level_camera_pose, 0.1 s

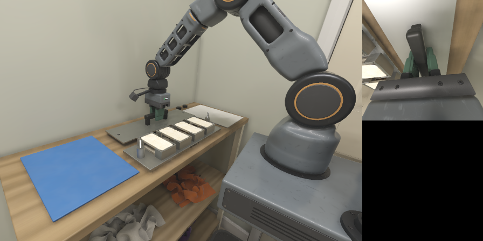R -82 261 657, 0 100 0, -76 0 65, 20. Base. Camera 1164, 3 38 92, 100 -7 0
R480565414500600500424500565020 B500500500

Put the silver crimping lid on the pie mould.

R480563414500600500424500565000
